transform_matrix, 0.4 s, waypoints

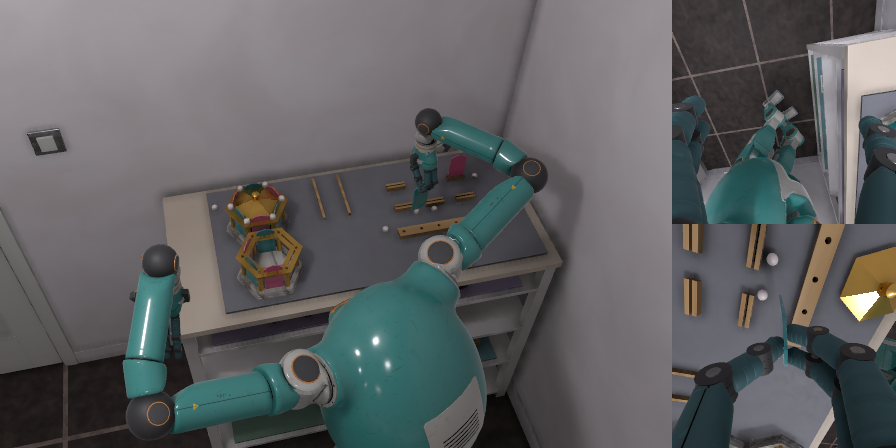R 336 -485 171, -4 1 -100, -98 22 4, 0, tips 0 -7 145, 12 8 146, -12 8 147. L 355 340 287, 0 1 -100, 73 -69 -1, 126, tips 0 75 145, 12 -74 147, -12 -74 147. Base. Camera -521 710 1682, 46 -46 -76, -69 -72 1
right matrix: -0.218 -0.975 -0.042 0.336 -0.976 0.218 0.007 -0.485 0.003 0.042 -0.999 0.171; gripper: 0.000; thumb: 0.000 -0.007 0.145; index: 0.012 0.008 0.146; middle: -0.012 0.008 0.147
left matrix: 0.688 0.726 -0.004 0.355 0.726 -0.688 0.006 0.340 0.002 -0.007 -1.000 0.287; gripper: 0.126; thumb: 0.000 0.075 0.145; index: 0.012 -0.074 0.147; middle: -0.012 -0.074 0.147
base: 0.000 0.000 0.000

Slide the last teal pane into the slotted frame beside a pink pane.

right matrix: 0.021 -0.999 -0.050 0.367 -1.000 -0.021 0.001 -0.343 -0.002 0.050 -0.999 0.193; thumb: 0.000 0.005 0.140; index: 0.012 -0.001 0.143; middle: -0.012 -0.003 0.142
left matrix: 0.688 0.726 -0.003 0.355 0.726 -0.688 0.006 0.340 0.002 -0.006 -1.000 0.287
